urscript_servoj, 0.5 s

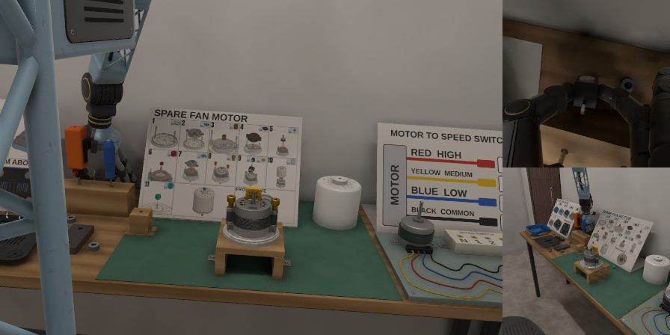R joints 3 84 28 72 -50 23 123, 837 235 833, 16 18 -97, 21 -97 -14, 26, tips 0 -26 175, 30 102 174, 0 23 178, -30 95 176. Torso joints 796. Base. Camera -286 -278 1285, 95 6 -32, 9 -99 6
servoj([0.0491, 1.4579, 0.4928, 1.2607, -0.8711, 0.4037, 2.1433])
rq_move(212)
set_thumb([0.000, -0.026, 0.175])
set_index([0.030, 0.102, 0.174])
set_middle([0.000, 0.023, 0.178])
set_ring([-0.030, 0.095, 0.176])
set_torso([0.796])
set_base([0.000, 0.000, 0.0000])

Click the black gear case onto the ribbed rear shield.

servoj([0.0508, 1.4435, 0.4940, 1.2723, -0.8655, 0.4075, 2.1424])
rq_move(236)
set_thumb([0.000, -0.005, 0.166])
set_index([0.030, 0.108, 0.170])
set_middle([0.000, -0.012, 0.162])
